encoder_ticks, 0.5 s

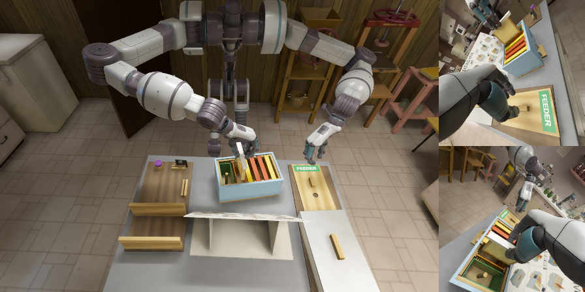R joints 115 39 -103 108 111 -46 -41, 615 25 240, 7 2 -100, -14 99 1, 14, tips 22 40 154, 31 75 156, 5 75 155. L joints 25 72 -13 122 77 -55 -34, 567 364 151, 22 14 -97, -47 88 2, 31, tips 21 -32 153, 30 -84 155, 6 -84 154. Torso joints 503. Base. Camera 1238 -70 954, -68 0 -73, 1 100 0
3357,2487,879,3274,3316,1523,1582,14,22,40,154,31,75,156,5,75,155,2329,2872,1901,3437,2925,1425,1658,31,21,-32,153,30,-84,155,6,-84,154,503,0,0,2048

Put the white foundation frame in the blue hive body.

3288,2467,860,3223,3336,1538,1516,0,23,56,150,30,67,154,6,68,152,2326,2873,1902,3437,2925,1427,1657,31,22,-32,153,30,-83,155,6,-84,154,503,0,0,2048
